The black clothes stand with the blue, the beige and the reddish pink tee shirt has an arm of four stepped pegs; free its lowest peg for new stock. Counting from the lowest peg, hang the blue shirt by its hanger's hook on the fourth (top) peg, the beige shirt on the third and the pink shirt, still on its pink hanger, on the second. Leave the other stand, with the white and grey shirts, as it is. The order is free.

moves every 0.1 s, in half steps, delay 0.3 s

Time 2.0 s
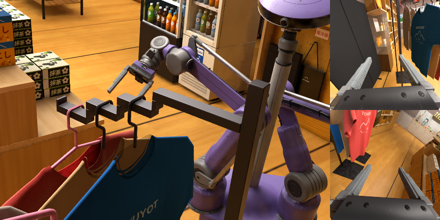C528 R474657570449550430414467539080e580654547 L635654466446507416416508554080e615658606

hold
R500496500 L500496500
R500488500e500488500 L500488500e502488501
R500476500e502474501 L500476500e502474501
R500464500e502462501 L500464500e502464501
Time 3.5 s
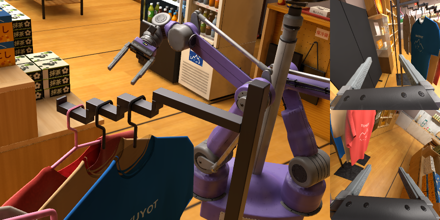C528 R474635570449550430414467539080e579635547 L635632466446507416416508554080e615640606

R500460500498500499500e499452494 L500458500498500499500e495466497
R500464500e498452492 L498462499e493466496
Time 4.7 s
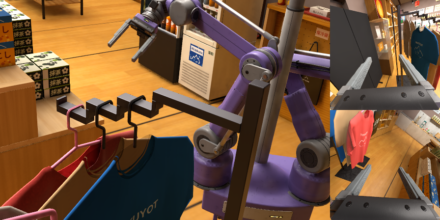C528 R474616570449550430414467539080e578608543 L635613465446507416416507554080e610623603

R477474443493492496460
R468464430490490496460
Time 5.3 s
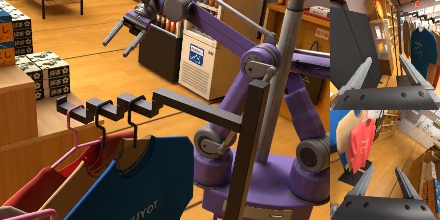C528 R469610558455547424411471535054e579607547 L635613466446507416416508554080e610623603

R471460399483492497500
R476464400483492497500
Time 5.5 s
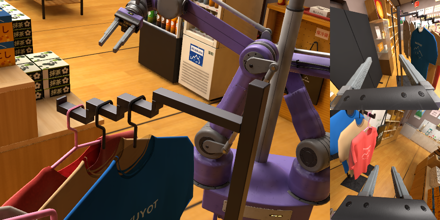C528 R464605548460543419408475532036e578606552 L635613466446507416416508554080e610623603

R480466397485494498500
R484468393484496499500
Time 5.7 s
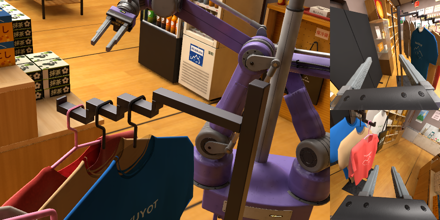C528 R460600534465539415407479529036e576605558 L635613466446507416416508554080e610623603

R490470392482496498500
R496470394481498500500
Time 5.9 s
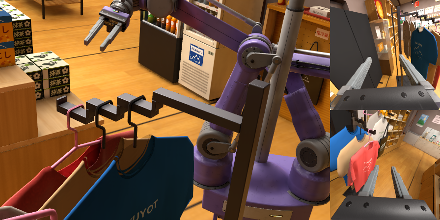C528 R458597526467536413406481528036e576604559 L635613466446507416416508554080e610623603

R500470394482500503500
R508472394482502503500
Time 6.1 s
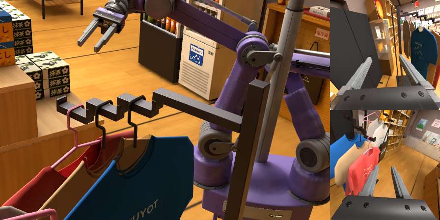C528 R457594513469531410405483527036e575604562 L635613466446507416416508554080e610623603

R512472394480502502500
R518474396480504502500
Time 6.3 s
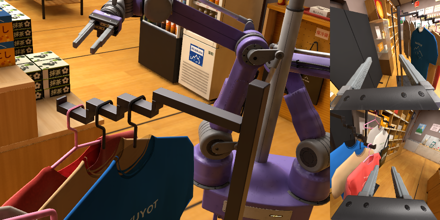C528 R456590502469525408405485528036e574603564 L635613466446507416416508554080e610623603

R526478398483506501500
R537482400484508499500
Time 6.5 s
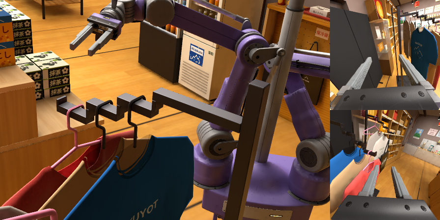C528 R458587487469516406405487529036e574603567 L635613466446507416416508554080e610623603

R544486405486510500500
R550494409489512498500
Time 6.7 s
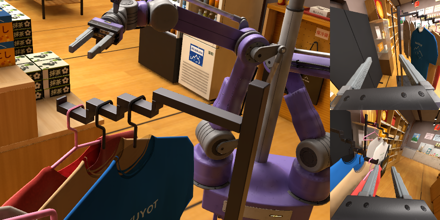C528 R459585478467511406406488531036e574603569 L635613466446507416416508554080e610623603

R560502412492512495500
R567510419496514495500
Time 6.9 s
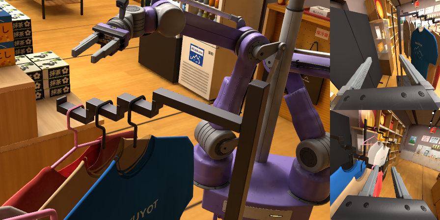C528 R463583467464506407407490535036e574603572 L635613466446507416416508554080e610623603

R571514424500514493500
R575518429503514492500
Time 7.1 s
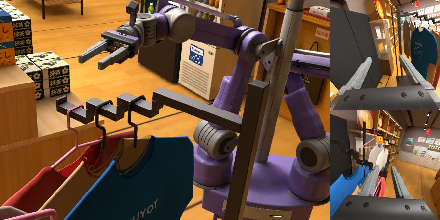C528 R469583457460503408409493540036e573603575 L635613466446507416416508554080e610623603

R578520433505514492500
R576520435508514491500
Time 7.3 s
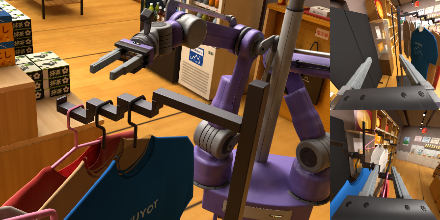C528 R477584448455504411411495545036e572603579 L635613466446507416416508554080e610623603

R574520435509514489500 L500500500
R557520446511510490500
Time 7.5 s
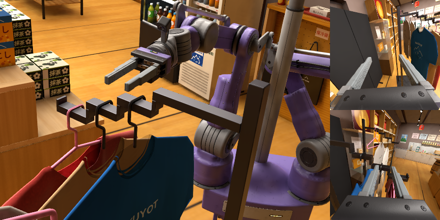C528 R485586440450507413413497550036e568603581 L635613466446507416416508554080e610623603

R537514460509506494500
R517506480
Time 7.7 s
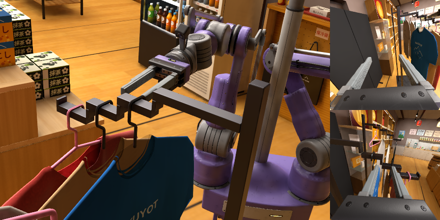C528 R494588433446511417416499554036e564602580 L635612466446507416416508554080e610623603

R503502495
hold
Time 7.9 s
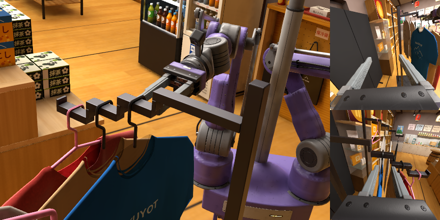C528 R499590427443516419418499557036e561602576 L635613466446507416416508554080e610623603

hold
R491518487502500497500
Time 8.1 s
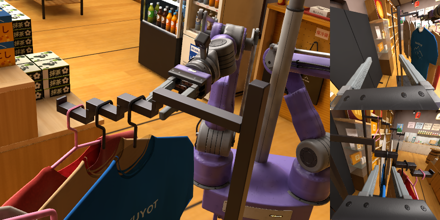C528 R501591425443517420418499558036e559602574 L635613466446507416416508554080e610623603

R481538474506500494500
R473542464508498495500
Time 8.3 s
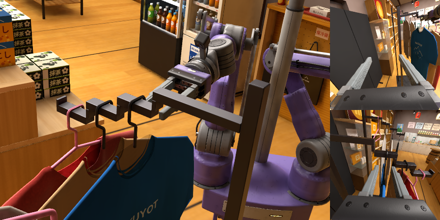C528 R501591426443517420418500558036e559602574 L635613466446507416416508554080e610623603

R469534459509498494486
R471526460509498494500
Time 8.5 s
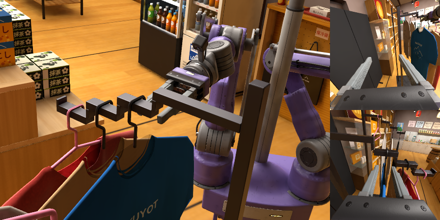C528 R499594424443519420418500558036e559602573 L635612466446507416416508554080e610623603

R476516466508498495500
R487508480
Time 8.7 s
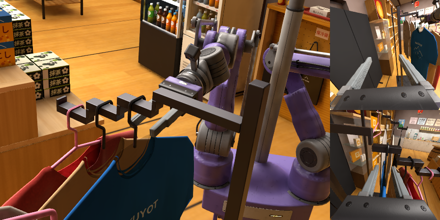C528 R496598419444523420418500557036e558602569 L635613466446507416416508554080e610623603

hold
hold
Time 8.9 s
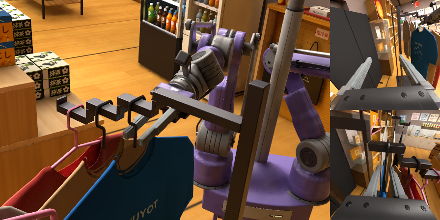C528 R493601415445526421418500557022e557602563 L635613466446507416416508554080e610623603

R502498501500500500478
hold
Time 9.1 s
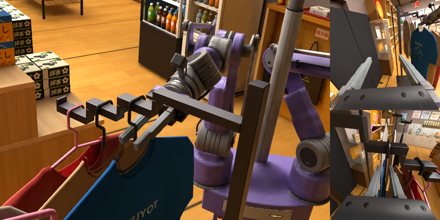C528 R492601413446528421417500556022e556602560 L635613466446507416416508554080e610623603

hold
hold
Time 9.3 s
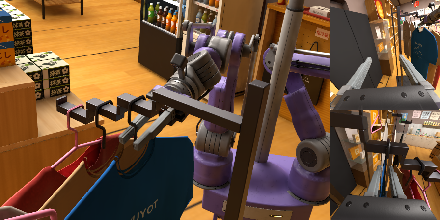C528 R492601414446528421417500556015e556602560 L635613466446507416416508554080e610623603

hold
hold
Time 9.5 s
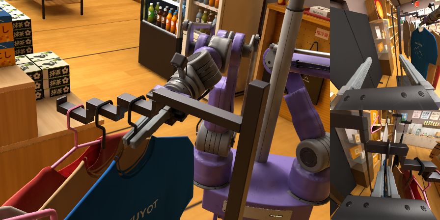C528 R492601413446528421417500556005e556602560 L635613466446507416416508554080e610623603

R500490500
R500480500
R500476500
R500476500
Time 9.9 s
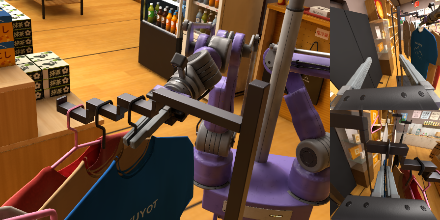C528 R492601413446528421417500556005e556602560 L635613466446507416416508554080e610623603

R498480496
R492484490
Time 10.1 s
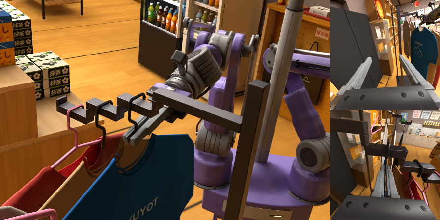C528 R492599413446528421417500556005e556602559 L635613466446507416416508554080e610623603

R485488479
R479492470
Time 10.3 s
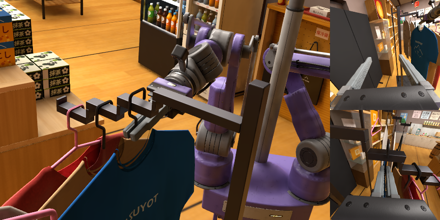C528 R492597413446528421417500556005e555603558 L635613466446507416416508554080e610623603

R475498465
R476506463
